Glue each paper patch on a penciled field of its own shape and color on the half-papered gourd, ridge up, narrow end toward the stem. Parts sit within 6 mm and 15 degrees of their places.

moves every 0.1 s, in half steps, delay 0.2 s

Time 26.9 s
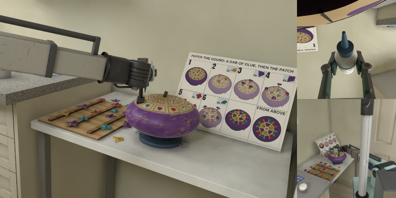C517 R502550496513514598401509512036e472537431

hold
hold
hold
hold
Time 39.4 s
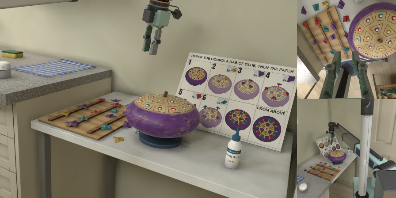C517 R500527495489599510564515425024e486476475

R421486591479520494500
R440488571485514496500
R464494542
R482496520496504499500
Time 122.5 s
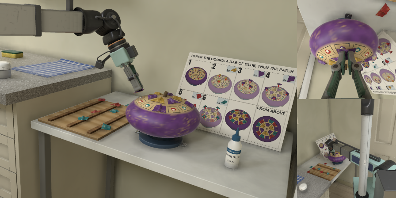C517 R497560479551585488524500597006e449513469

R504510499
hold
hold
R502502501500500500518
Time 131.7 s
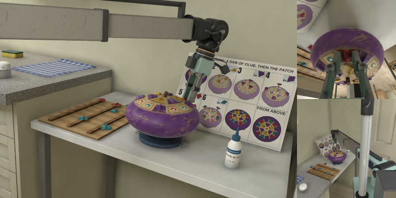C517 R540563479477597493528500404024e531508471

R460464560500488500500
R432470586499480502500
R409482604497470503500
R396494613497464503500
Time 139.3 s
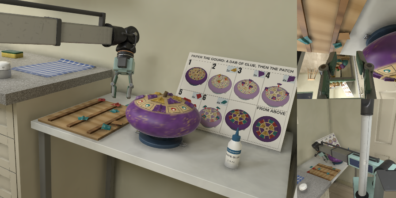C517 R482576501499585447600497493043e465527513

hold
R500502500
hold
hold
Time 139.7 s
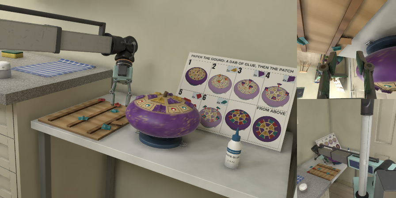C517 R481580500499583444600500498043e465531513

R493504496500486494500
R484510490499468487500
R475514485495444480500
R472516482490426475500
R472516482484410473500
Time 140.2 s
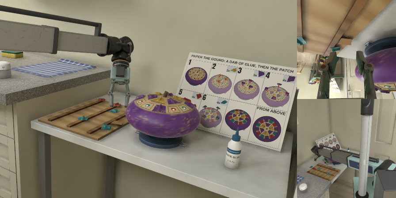C517 R479582499511582444599495512043e457532512

R473516485480402472500
R475516485474400475500
R477516486469400475500
R479520486465400476500
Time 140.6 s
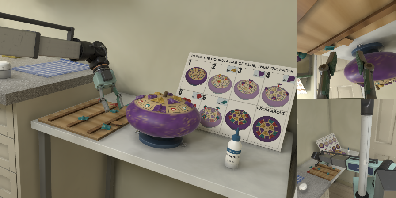C517 R475585496550572453578486560043e432539503

R485526486462404478500
R506534485468420481500
R528540487474442487500
R540538490486466492500
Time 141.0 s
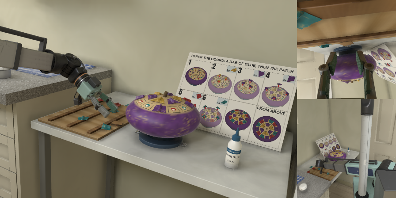C517 R473589494578557474535494594043e415549488

R539532494
R526520496
R513510499500498500482
hold
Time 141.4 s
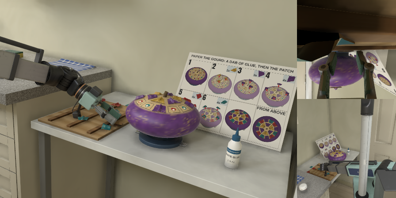C517 R479594492583553483521500598043e418556483

R501500498
hold
hold
hold
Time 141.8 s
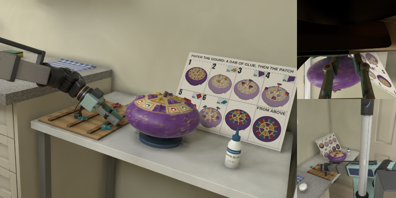C517 R479594492583553483520500598030e418556483

R500480500499500502493
R498458499503504505504
R495442495509516521500
R488440489517530539500
R481448485523538554500
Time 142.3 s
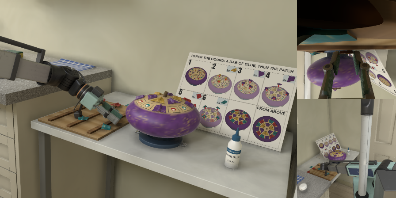C517 R479591492582554482521499598030e419550483

R472458480527542563500
R464474478530542566500
R461486475534542567500
R457494474538540568500
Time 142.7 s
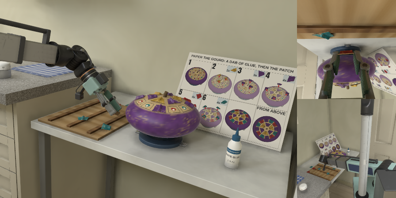C517 R476582489559577476542496591030e429532483

R458498472541538566500
R460500473545536565500
R461500475547536564500
R461500475552534561500
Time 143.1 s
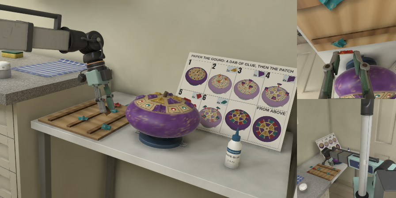C517 R469581485522597486562497578030e441523473

R461500475555532560500
R461500475560530557500
R461500475563528553500
R461508473565528550500
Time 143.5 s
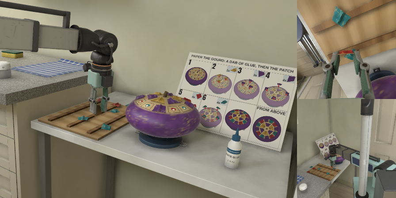C517 R463581481488598514576500565030e451524455

R463516476567528544500
R470536480564526539500
R477550484560522532500
R486556490542516521500
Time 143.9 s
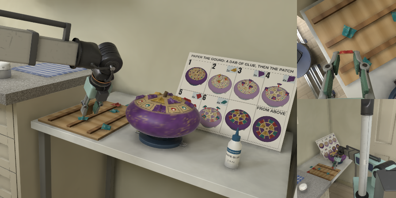C517 R456583477468580551585501552030e453536434

R493550494
R499538498
R500526500
R500516500
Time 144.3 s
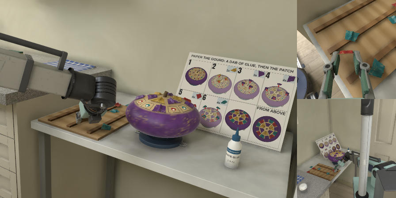C517 R454591476465562570589500545030e452550426

hold
hold
hold
hold
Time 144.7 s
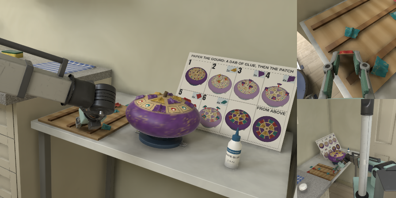C517 R454594476465562570589500545030e452551426

R500500500500500500520
hold
hold
hold
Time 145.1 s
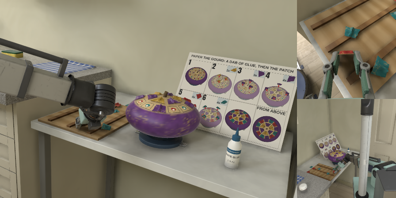C517 R454594476465562570589500545048e452551426

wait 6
R501490496
R504472493
R505454489487498495500
R505446489460492486500
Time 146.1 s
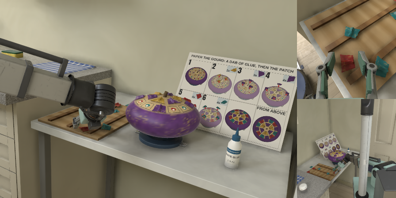C517 R454593476465562570589500545051e452550425

R503444490438492476493
R502450494426496466500
R501462498431502462500
R499482504446504463500
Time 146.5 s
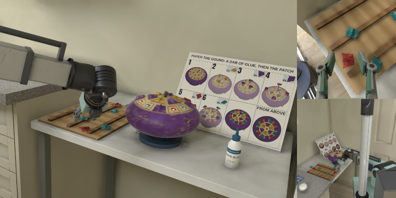C517 R455585474468578554588503548050e450533434

R500498508464504472500
hold
hold
hold
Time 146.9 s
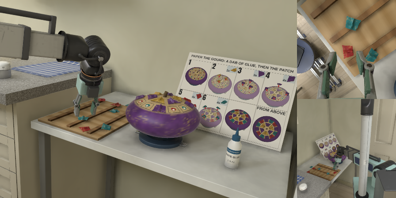C517 R454582474485595528589500546043e442525445

hold
hold
R499514502498496499500
R499530504498490499500
R498548506498484499500
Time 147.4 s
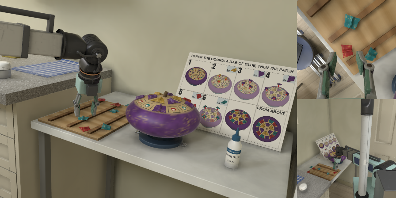C517 R455582475487596527589500545043e442525445

R497558510500482500500
R496554509500486500500
R496544509
R497526505
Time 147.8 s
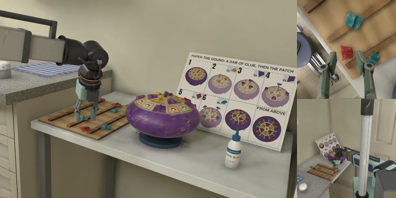C517 R454590476485596525585500552043e443532447

hold
hold
R500502500
R500502500500500500481
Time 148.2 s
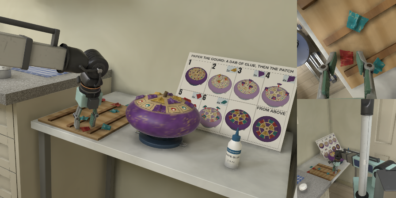C517 R454594477484596524584500554044e443535448

hold
hold
hold
hold
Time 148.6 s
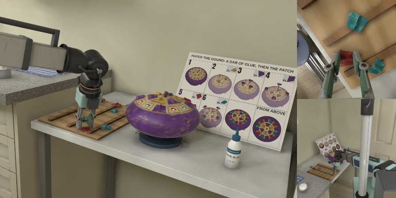C517 R454594477484596524584500554027e443535448

hold
R500496500
R500492500
R500488500
R500484500
R503472497
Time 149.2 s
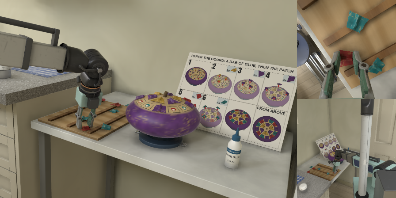C517 R454593477484596524584500554027e443534448

R508456492
R531434483503504495500
R557418478505510487500
R590408474510518476500
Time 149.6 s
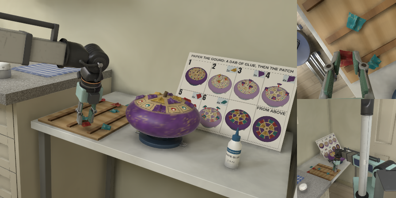C517 R455587475485596525584499554027e444529447

R610404473514524469500
R625406473518528463500
R631408472518530461500
R633418475518528463500
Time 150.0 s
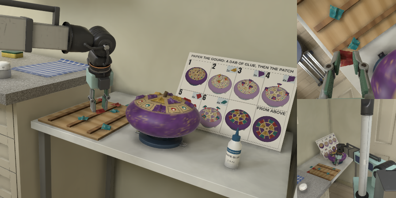C517 R471572471502595532589483543027e448517440

R628434477514524469500
R605466486510516478500
R578498493505510487500
R548516498
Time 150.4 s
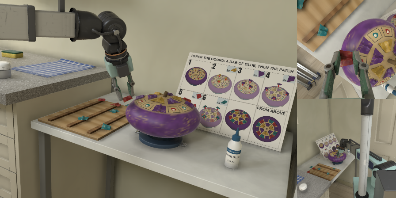C517 R492561467524590538589464529027e456510434

R527518501
R510514501
R504508501501500498500
hold
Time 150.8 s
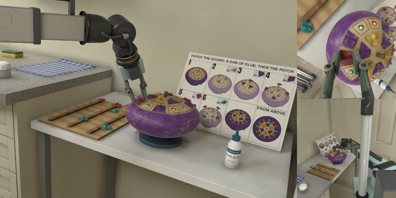C517 R498563467527588538588462527027e460512434

hold
hold
R502502501500500500510
R502502501500500500507
hold
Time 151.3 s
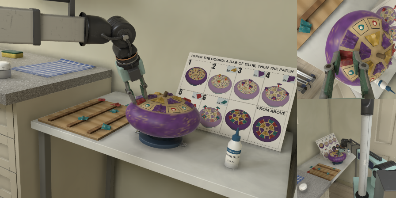C517 R498563467527588538588461527027e460513434

hold
R498500501
hold
R498498501
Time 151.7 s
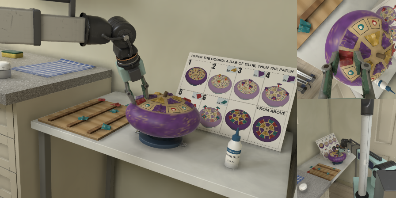C517 R498563467528588538588461527034e460513434

hold
R498496499
R490484506
R481472518499502504490
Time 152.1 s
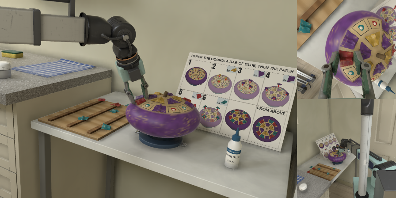C517 R498563467528588538588461527034e460513434

R469476554499508510500
R462490591497516518500
R457508625495528528500
R456520644493536535500
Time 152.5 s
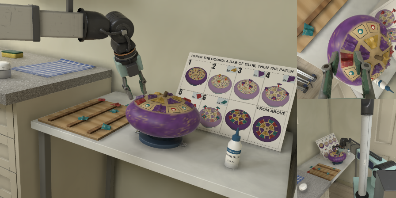C517 R495560472526589538590464525028e458509440

R455528649490544539500
R456534652486548540500
R457538650480552536500
R457540650477556533500
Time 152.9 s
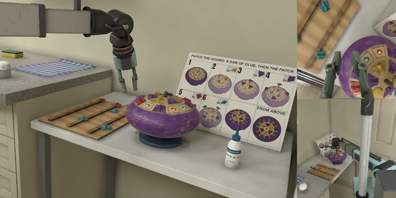C517 R488563494515594529598482507024e459510466

R457544650476556527500
R457546648476554523500
R459550640477550517500
R464550629479542511500
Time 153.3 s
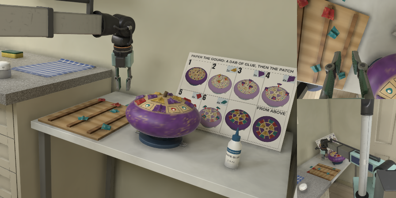C517 R481570519504599514597499477024e461514497

R472550600483532508500
R480546569488522505500
R488532536
hold
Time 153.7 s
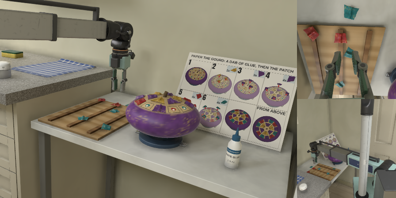C517 R476578539500600502590501456024e460520520

hold
hold
hold
R500514500
